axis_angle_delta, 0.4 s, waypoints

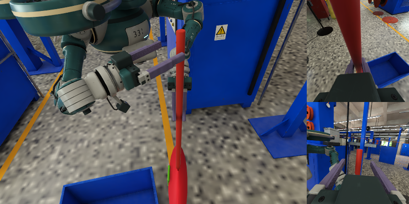R 410 -175 1060, 27 96 8, 96 -27 0, 80. L 430 -150 814, 44 -65 -62, -83 -56 0, 20. Camera 656 -486 1251, -53 53 -66, 75 65 -9

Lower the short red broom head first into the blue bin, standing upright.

right position: 1.6 5.2 -0.7; rotation: 0.27 -0.46 -0.85 0.1; gripper: 5.2
left position: 0.0 0.0 0.1; gripper: 0.0
